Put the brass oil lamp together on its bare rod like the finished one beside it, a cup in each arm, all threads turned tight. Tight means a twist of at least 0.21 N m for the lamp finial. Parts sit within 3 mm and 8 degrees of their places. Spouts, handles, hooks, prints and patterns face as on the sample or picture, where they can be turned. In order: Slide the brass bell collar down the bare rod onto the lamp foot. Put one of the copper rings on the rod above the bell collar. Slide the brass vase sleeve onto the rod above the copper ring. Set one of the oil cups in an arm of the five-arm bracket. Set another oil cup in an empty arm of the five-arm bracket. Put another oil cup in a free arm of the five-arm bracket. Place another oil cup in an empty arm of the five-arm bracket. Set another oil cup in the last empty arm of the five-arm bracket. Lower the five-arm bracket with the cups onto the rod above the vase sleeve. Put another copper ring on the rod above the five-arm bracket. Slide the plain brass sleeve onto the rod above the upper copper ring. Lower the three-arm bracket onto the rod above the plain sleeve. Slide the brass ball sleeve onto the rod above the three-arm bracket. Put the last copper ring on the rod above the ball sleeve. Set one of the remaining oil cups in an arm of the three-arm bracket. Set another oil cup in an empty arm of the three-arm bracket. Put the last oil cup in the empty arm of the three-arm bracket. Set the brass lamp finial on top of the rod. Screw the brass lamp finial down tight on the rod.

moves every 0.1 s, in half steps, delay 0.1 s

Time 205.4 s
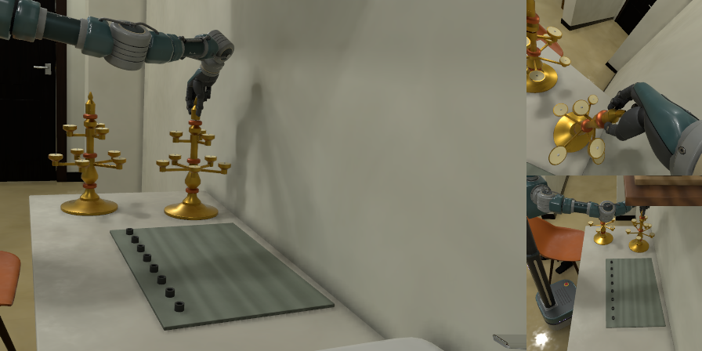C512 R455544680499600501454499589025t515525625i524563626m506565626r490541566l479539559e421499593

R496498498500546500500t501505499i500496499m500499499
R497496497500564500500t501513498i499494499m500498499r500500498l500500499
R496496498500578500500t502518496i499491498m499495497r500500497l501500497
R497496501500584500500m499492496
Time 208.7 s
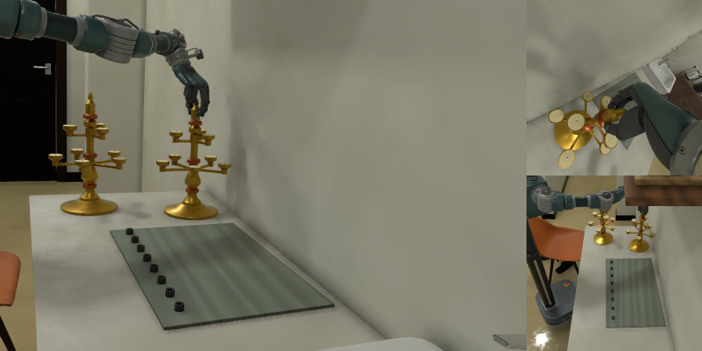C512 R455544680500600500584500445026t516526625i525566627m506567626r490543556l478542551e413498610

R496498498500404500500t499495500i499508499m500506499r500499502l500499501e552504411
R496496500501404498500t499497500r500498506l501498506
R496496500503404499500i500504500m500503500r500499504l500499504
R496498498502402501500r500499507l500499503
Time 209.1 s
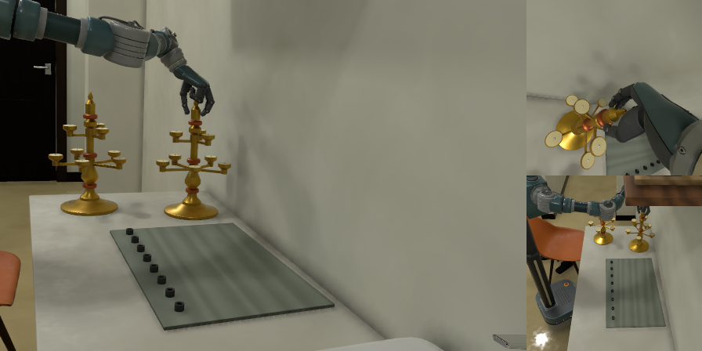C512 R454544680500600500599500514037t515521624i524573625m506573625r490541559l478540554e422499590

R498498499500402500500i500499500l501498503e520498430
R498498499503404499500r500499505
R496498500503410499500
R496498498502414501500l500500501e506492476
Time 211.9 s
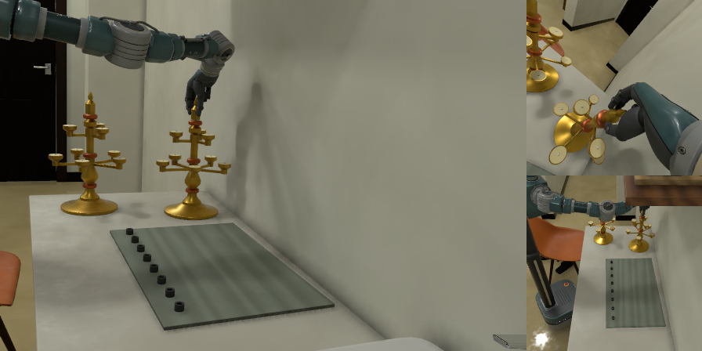C512 R455544679499600501452499588026t515526624i524565626m506567625r490540566l479539559e421498594

R496498498500526500500i500497500m500496500
R496498498500546500500i500500499m500496500e517504449
R497498497500566500500m500499500
R497498497500578500500t501506499i499495499m500498499r500500499
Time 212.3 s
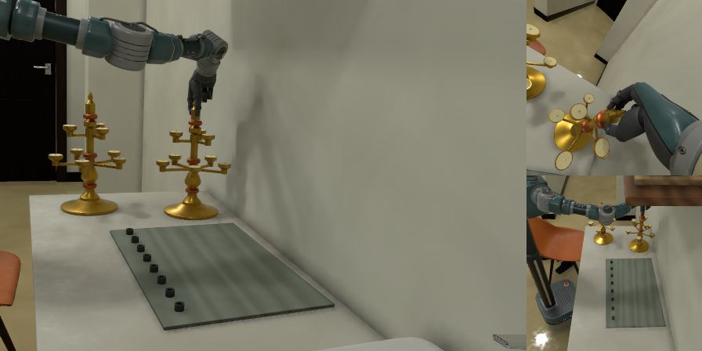C512 R455544680499600500483500598026t515524624i524564625m506565626r490540566l479539559e424499583

R496498498500582500500t501512498i499491499m500495498r500500497l500500497
R498498499500582500500t501516496i498489498m500492497l501500497
R498498499500584500500r500500497
R498498499500588500500i498490497m499491497r500500497l501501498
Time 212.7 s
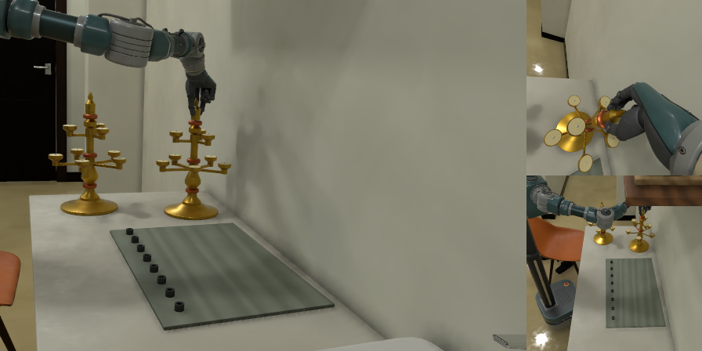C512 R454544680499600500542500591021t515527624i524562626m507565625r490540563l479539557e426497576

R499498497500592500500r500500497l500500498
R499498497499598502500r500500497l500500498
R499498497499604502500r500500497l500500498
R499498497497610501500
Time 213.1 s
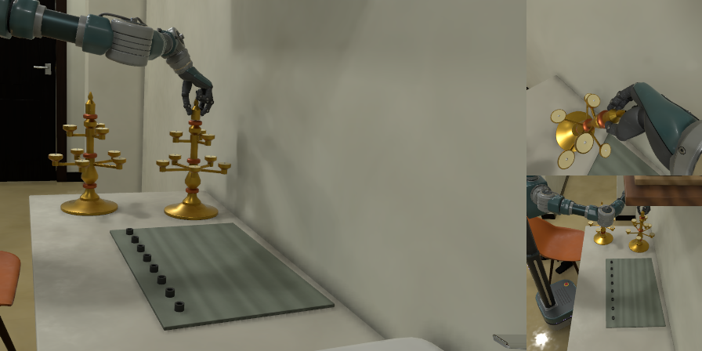C512 R455544680499600501592501540021t515527624i524562626m506565625r491540560l479540554e424498585

R499498497497610501500t502514496r500501498l500501498e463496599
R498498495497608501500
R496500494498602499500
R495500496498594499500t501516496m500494497r499501499l500501499
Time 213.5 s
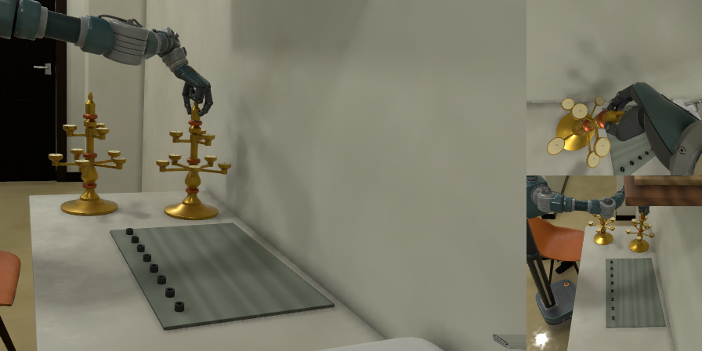C512 R455544680499600501592501461021t516526624i524561626m506563625r491541558l479541552e415497606

R493500495497576501500
R493500495499556502500
R493500495500530500500m500494498r500501499
hold
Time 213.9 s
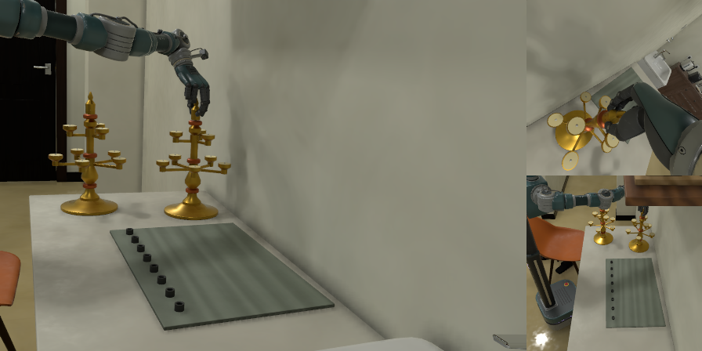C512 R455544679500600501567501426021t515527624i524561626m506564625r490542557l478541552e405495620

hold
R495498496500500500500
hold
hold
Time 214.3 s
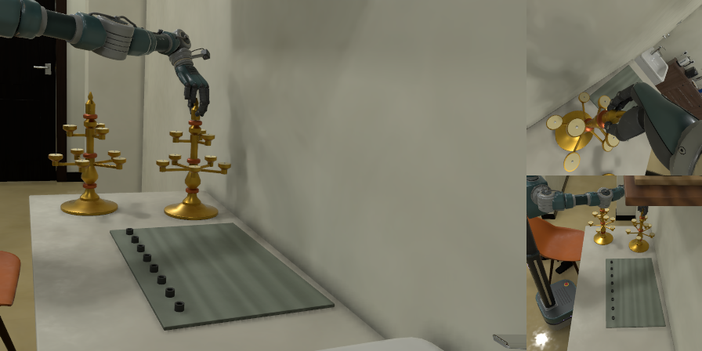C512 R456544679500600501566500425021t515526624i524561626m506564625r490542556l478541551e404495621

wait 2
R493498497500494500500t500509498i499495499m500497499
R493500497499488502500t500501500i500499500m500499500
R494500498501472503500t500499500i500501500m500501500
R494500500502454501500t499498500i500501500m500502500
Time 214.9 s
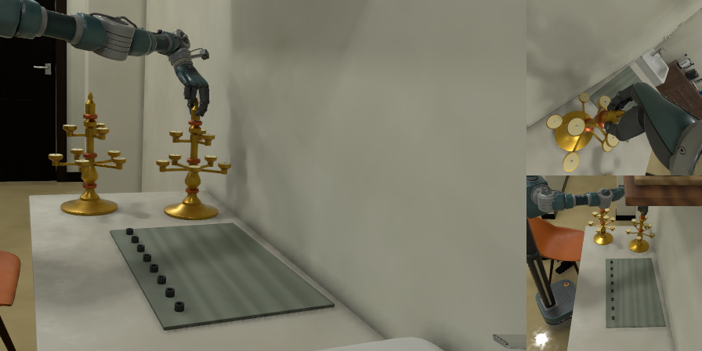C512 R455544679500600500570500429023t516526624i525562626m506564626r490542556l478541551e407496618

R496500500502430501500t499498500i499501500m500502500
R497498501500410500500t499497500i499502500m500503500
R497498501501402498500t500495500i499509499m500506500r500499502l500499502e554502408
R496498500503402499500t500497500i500509499r500498506l500499503
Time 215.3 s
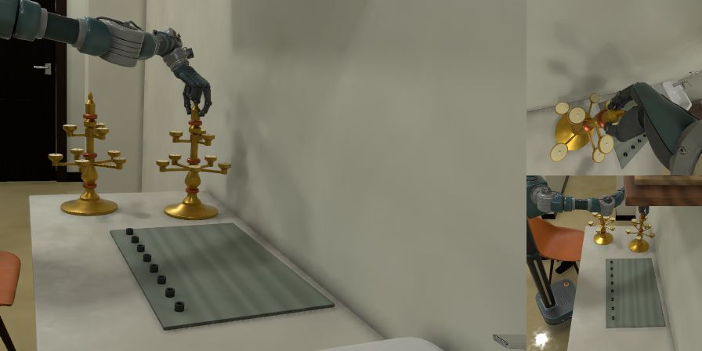C512 R455544679499600500597501477029t515523624i524565626m506568626r490542556l478541551e418498600

R494498500502402501500t500499500i500506499l500499503
R496498500502402501500l501497503
R497496501503402499500r500500502l501498503
R496498498503404499500r500500502l501499503
